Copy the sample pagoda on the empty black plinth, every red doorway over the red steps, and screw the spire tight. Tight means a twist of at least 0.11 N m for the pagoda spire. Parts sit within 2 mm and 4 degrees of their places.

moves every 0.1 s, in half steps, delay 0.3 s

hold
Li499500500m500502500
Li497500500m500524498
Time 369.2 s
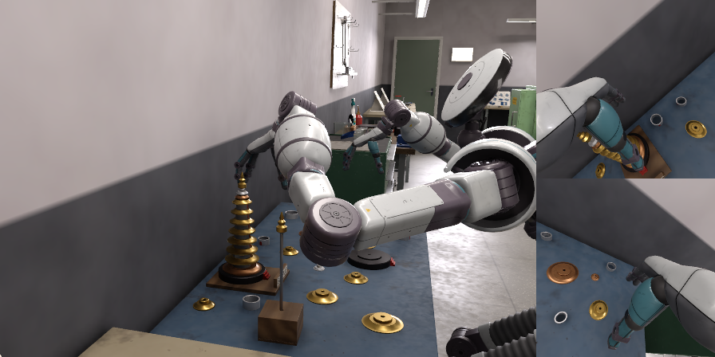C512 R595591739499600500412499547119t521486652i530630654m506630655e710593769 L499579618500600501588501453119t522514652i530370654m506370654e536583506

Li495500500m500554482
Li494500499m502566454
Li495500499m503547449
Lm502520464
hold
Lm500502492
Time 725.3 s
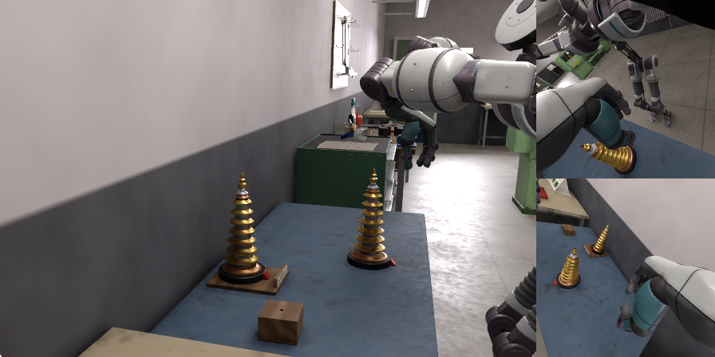C512 R615532713497600499405497468012t524535633i526581636m509554593e719494806 L602556583503600502416504446036t521470653i533414655m509414655e639504482

hold
hold
hold
hold
hold
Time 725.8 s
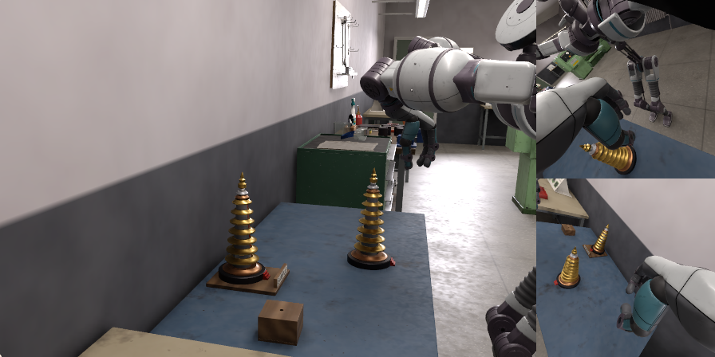C512 R615532713497600499405497468012t524535633i526581636m509554593e720494806 L602557583503600502416504446036t521470653i533414655m509414655e639504482

hold
hold
hold
hold
hold
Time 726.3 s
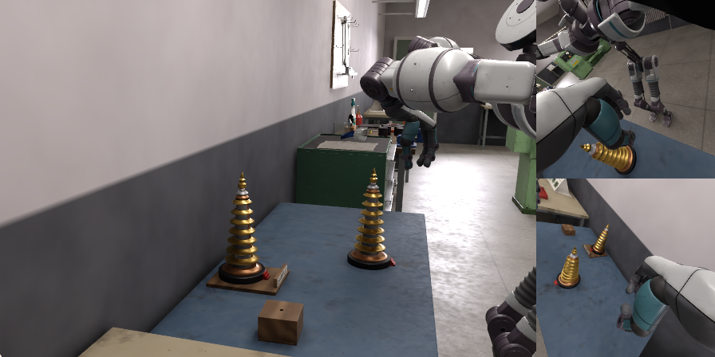C512 R615532713497600499405497468012t524535633i526581636m509554593e720494806 L602556583503600502416504446036t521470653i533414655m509414655e639504482

done
